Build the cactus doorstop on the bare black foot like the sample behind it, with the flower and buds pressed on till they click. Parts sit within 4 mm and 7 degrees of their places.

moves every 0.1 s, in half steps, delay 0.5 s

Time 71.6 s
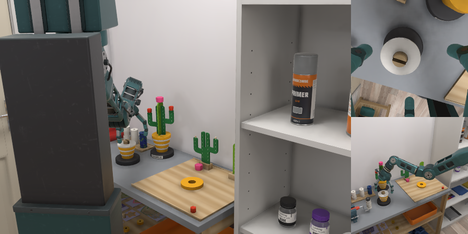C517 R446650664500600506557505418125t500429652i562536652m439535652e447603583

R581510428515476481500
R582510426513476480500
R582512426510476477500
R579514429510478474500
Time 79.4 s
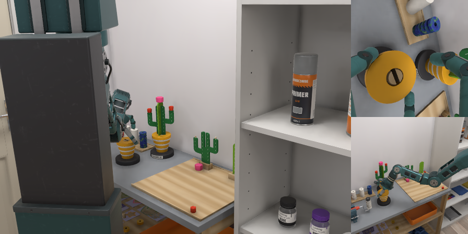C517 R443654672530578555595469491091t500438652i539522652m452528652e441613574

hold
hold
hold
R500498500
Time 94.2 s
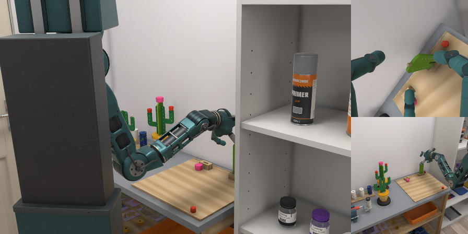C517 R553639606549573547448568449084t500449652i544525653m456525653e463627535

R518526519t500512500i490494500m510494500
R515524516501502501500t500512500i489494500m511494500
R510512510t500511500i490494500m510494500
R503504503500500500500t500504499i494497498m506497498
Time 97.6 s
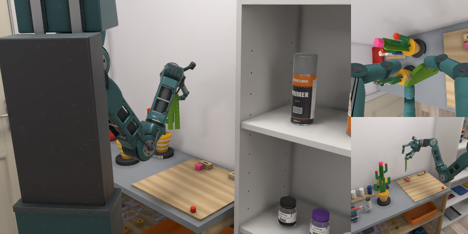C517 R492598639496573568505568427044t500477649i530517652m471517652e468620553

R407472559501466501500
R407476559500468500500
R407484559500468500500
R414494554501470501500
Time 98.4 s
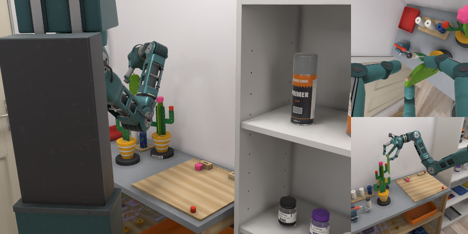C517 R452585663462573556541568439044t500477649i529517652m471517652e464605577

hold
hold
hold
R503508500499500499500
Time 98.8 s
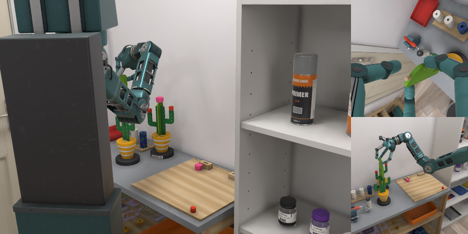C517 R439587670453573550549569447044t500477649i529517652m471517652e460599583

R503516500
R503526500499500499500
R501534499
R500552500
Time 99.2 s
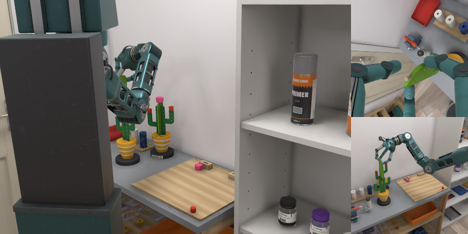C517 R439588670452572550549569447044t500477649i529517652m471517652e460600583

R500564500
R499560499
R500546500
R500538500
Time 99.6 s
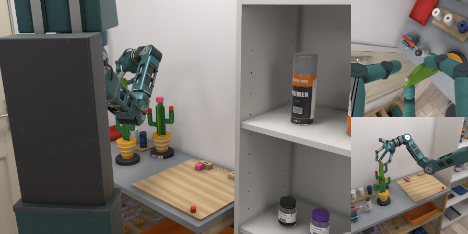C517 R440592670453573549550568447044t500477649i529517652m471517652e460601583

R500536500
R499548499
R500562500
R500564500
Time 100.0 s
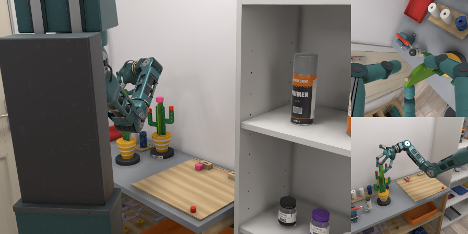C517 R440604670453573549550568446044t500477649i529517652m471517652e458606578

R501554499
R501532499
R500510500
hold
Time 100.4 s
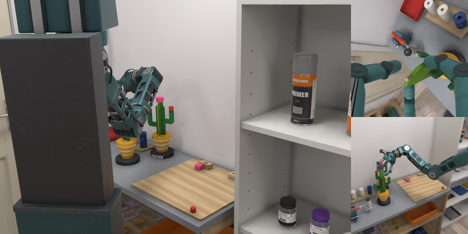C517 R440613670453573549550568446044t500477649i530517652m471517652e457609575

hold
Rt500498501i486492495m514492495
Rt500493502i493496498m506496498
Rt500486503i502501500m498501500
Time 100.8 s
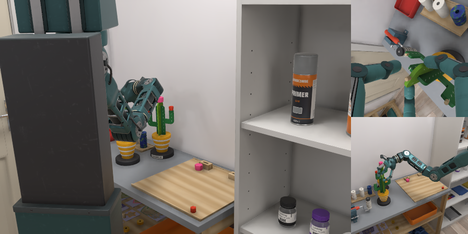C517 R440622670453573549550568447044t500477649i529517652m471517652e456612572

Rt500486503i505503501m495503501
Rt500490502m495503501
Ri504502500
Ri502501500
Rm500500499
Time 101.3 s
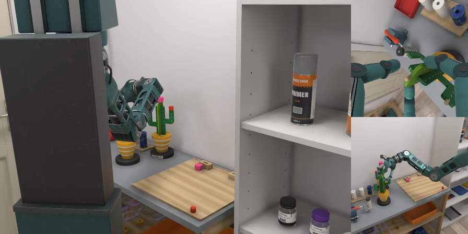C517 R440622670453573549550568447047t500473650i530517652m470517652e456612572

R503492497i499500500m501500500
R508482491
R512472487
R514466485
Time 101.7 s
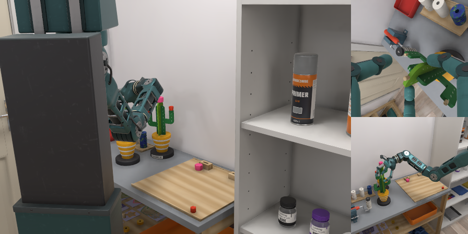C517 R440623670453573549550568446063t500461652i535520653m465520653e456612572

R511472488
R507486495
hold
hold
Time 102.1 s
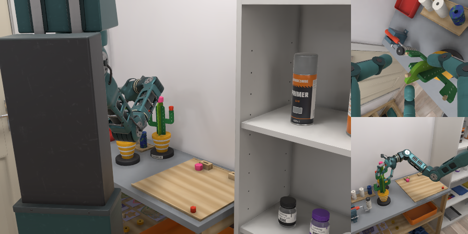C517 R441620669453573549550568446062t500461652i535520653m466520653e457612572

hold
R505492494503500497500t500505500i495497500m505497500
R515486484505502494500
R535500462511502488500t500505500
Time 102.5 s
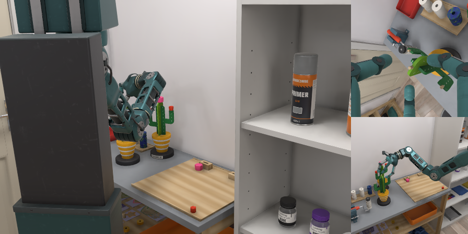C517 R443616667453573549550568446062t500461652i534520653m466520653e458611572

R556518443513502482500i496498499m504498499
R568532429516502477500t500507498i491495497m509495497
R571540427516502474500t500501500i499500500m501500500
R571548427513504471500m498501501
R571548427512504470500t500497501
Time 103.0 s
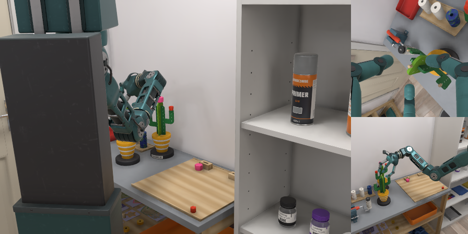C517 R444614666455573551551568447055t500464652i531518653m469518653e458612571

R569550425510502468500
R566550425507502469500
R565550424504504466500
R562552421502504466500
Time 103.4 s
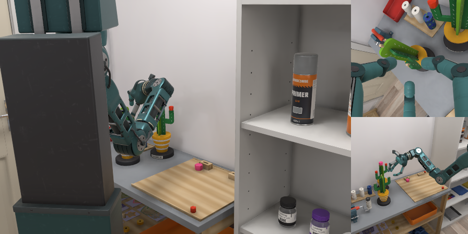C517 R458620652468573560561565454042t500470651i525514651m475514651e460620558

R558550420499504466500
R558550420496504463500
R556548416493504463500
R552546414490504466500
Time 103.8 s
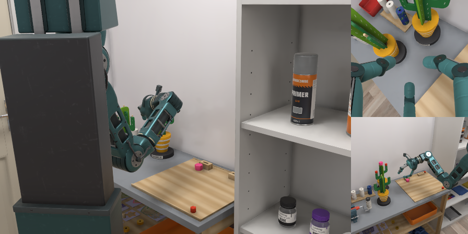C517 R473631637486573567573553458049t500467652i528516652m471517653e458627544

R547546410489502468500
R546544409486502468500
R542542405485504469500
R537540404482504472500
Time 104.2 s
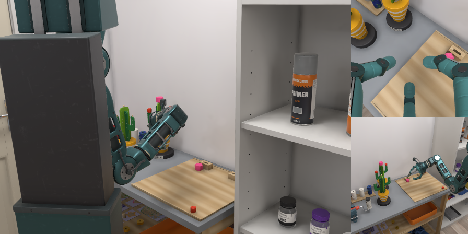C517 R487641620507574567583533455049t500467652i528516652m471517653e453630532

R534538401481504474500
R531536398479504475500
R527534397479504478500
R522532397479504481500
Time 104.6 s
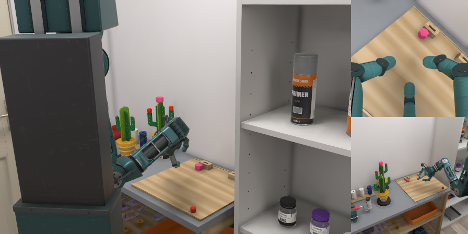C517 R498651600526574562588509453049t500467652i528516652m471517653e446632524

R517534402480502484500
R513534409483502489500
R509532437488502495500
R504528466
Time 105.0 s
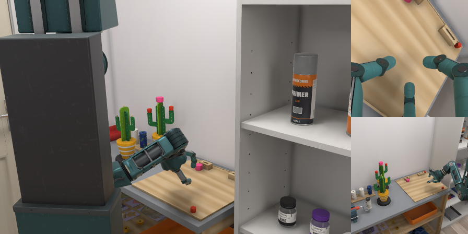C517 R506659579542575551586485451049t500467652i528516652m471517653e437632519

R501518487499502499500
R500506497
hold
hold
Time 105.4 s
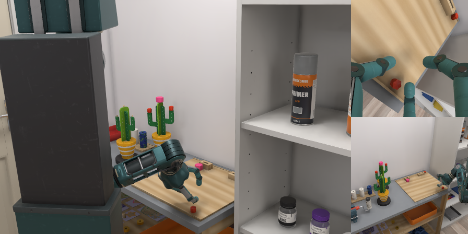C517 R510666558551575541583469453049t500467652i528516652m471517653e431632518

R503510500t500502500i498499500m503498500
R503522500t500508500i493496500m508496500
R501526499t500512500i490494500m511494500
R500524500t500512500i490494500m511494500
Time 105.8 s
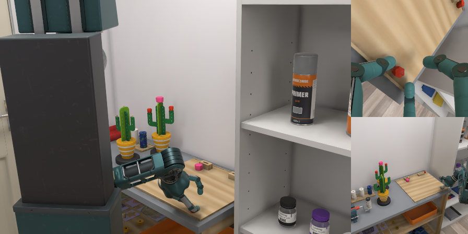C517 R510670553553575539582467453049t500467652i528516652m471517653e430632519

R500516500t500512500i489494500m511494500
Rt500502500i497498499m504498499
Rt500504498i494496497m507496496
Rt500505497i494496496m509495495
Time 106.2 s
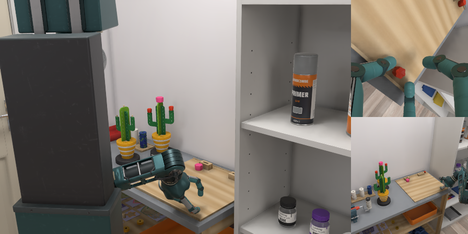C517 R511672553553575539582467453045t500469652i527515652m474515653e430632519

Rm508496496
Rt500507497i496497498
hold
hold
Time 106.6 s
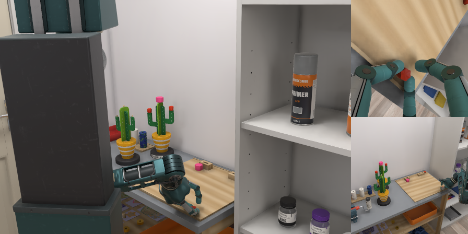C517 R511676553553575539582467453020t500481653i515509653m483510654e429632519

R500478508
R501456523
R502442554500496500500
R500440582500494500500
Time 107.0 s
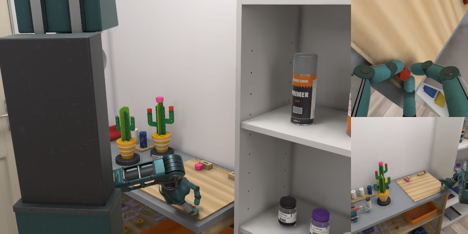C517 R511676553553575539582467453015t500481652i510506649m485509652e429632519

R494444598501492501500
R487448602501490501500
R481452603501490501500
R477454604501490501500
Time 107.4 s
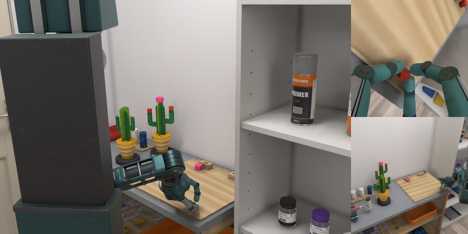C517 R511671555553576539582467453014t500481652i509505648m485509652e430632519

R471454604503488503500
R467454600503488503500
R463454599501488501500
R458454598501488501500
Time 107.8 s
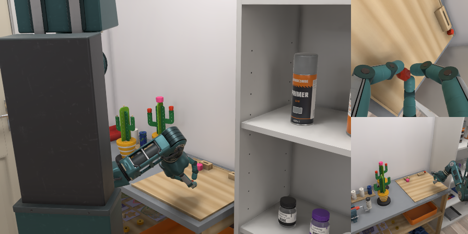C517 R510659574550576541584468457014t500481652i509505648m485509652e438632519

R454454597501488501500
R451456594503488503500m506495497
R447454593503488503500m506495497
R445454588501488501500m506495497
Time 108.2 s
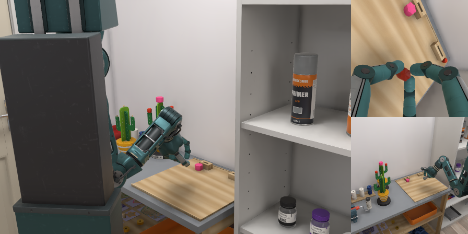C517 R504650596546576545588469463014t500481652i509505648m485509652e448632527

R440454586501488501500t500507497m506495497
R435456585501488501500m506495497
R432456582501488501500m506495497
R428454578501488501500m506495497
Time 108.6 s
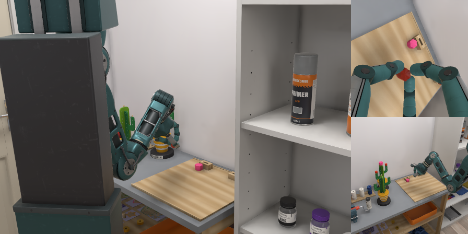C517 R494640617541576550591470471014t500481652i509505648m485509652e454628540

R424454574501490501500m506494497
R421458571501490501500m506494497
R419464561500490503500m506494497
R421474550500490503500m506494497
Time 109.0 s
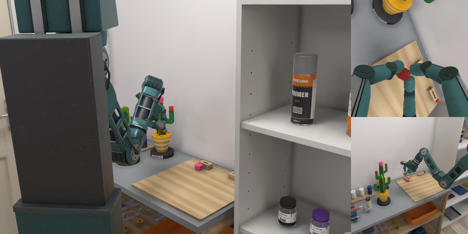C517 R481630636536577553593471478014t500482652i509505648m485509652e455623555

R443494532501492501500m507494496
R468510517m507494496
R487512505m507494496
Rm506494497
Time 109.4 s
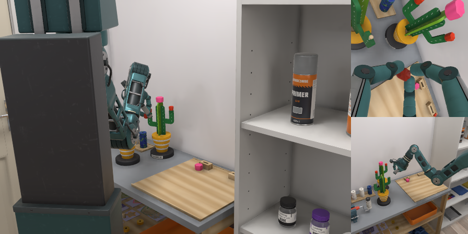C517 R465621652532576556595472485014t500482652i509505648m484509652e451615569

Rm506494497
Rm506494497
Rm507494496
R499500501499500499500m507494496
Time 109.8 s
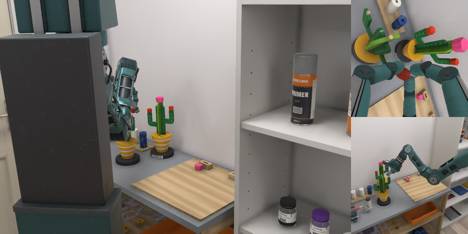C517 R452619660528577558596473490014t500482652i509505648m484509652e446612574

R499502501497500497500m507494496
R497504500498500496500m506494497
R497504500498500496500m506494497
R499508501497500497500m506494497
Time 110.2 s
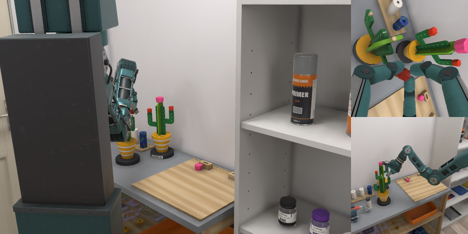C517 R452620660528577558596473490014t500482652i509505648m484509652e446612574

R500512500m507494496
Rm507494496
Rm507494496
Rm506494497
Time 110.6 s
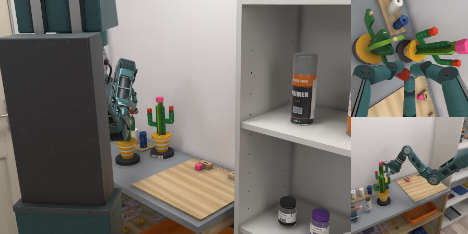C517 R451620660529577557595471490014t500482652i509505648m484509652e445612574

R500500500m506494497
Rt500508497i498499499m508493496
R500504500t500510496i495497498m511491494
R500510500i495497497m512491493
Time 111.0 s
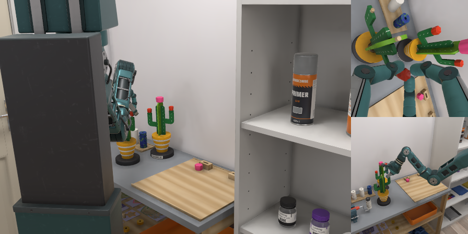C517 R451622660530577556595470491014t500482652i509505648m484509652e445612574

R500512500t500510495m513490493
R499512501i498499499m513490493
R497514503m512491494
R496516504m512491493
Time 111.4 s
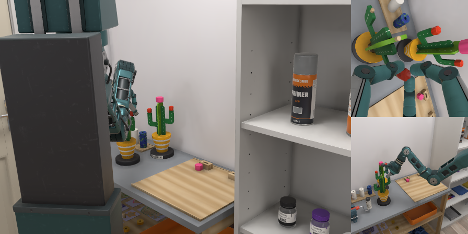C517 R451622660530577556595470491014t500482652i509505648m484509652e445612574

R497516503t500509496m513490493
Rm513490493
Rm513491494
R497514503m513491494
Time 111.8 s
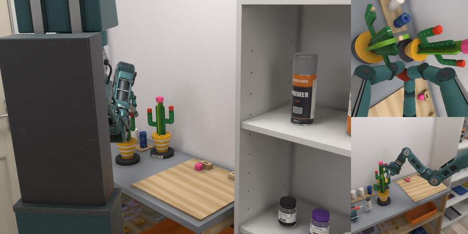C517 R451623660530577556595470490010t500483651i504502646m484509652e445613573

Rt500508497i499500500m512491494
R499506501t500503499m505496498
R500496500t500499500i501500500m500500499
R501494501m499500500
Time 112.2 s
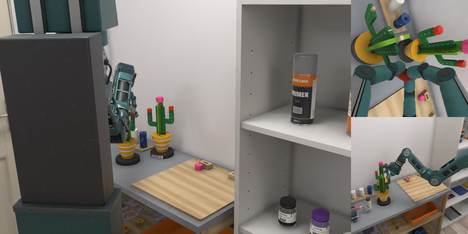C517 R451624660530576557595470490010t500484651i504502646m484509653e445613573

R501496501t500499499i502501500m499501499
Rt500498499i503502500m499501499
Rt500496500i504502501m497502500
R507480504t500489501i514508504m491505500
R516460512t500491501i516509505m493504500
R535458521502494491500t500494501i515509505
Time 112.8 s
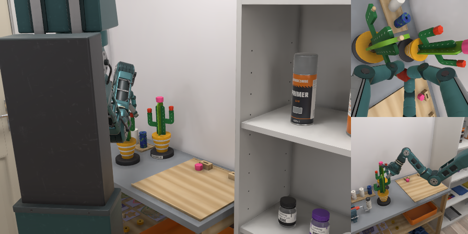C517 R451623660530577556595470491012t500482652i504502646m483510653e445613574

R553474528504486481500
R570490527504480469500i505503502
R583498525504476460500
R586502517502474453500i502501501
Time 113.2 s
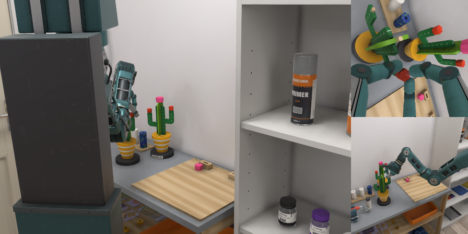C517 R452622660530577556595470491022t500477651i509505647m479512652e445612574

R585502505500476450500
R580504495495478449500
R577504490492480449500
R576504483490484449500
